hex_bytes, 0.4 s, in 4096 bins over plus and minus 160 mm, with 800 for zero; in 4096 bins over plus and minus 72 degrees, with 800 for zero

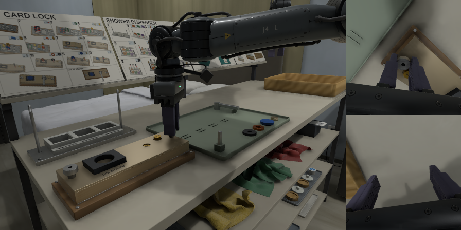R 494 50 1113, 0 100 0, -73 0 -69, 94. L -10 198 535, 1 100 0, -28 0 -96, 24. Base. Camera 271, -1 29 96, 100 3 0

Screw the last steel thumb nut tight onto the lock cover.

8008008008008008000007F97FC8017FA7FCD3DD44800800800
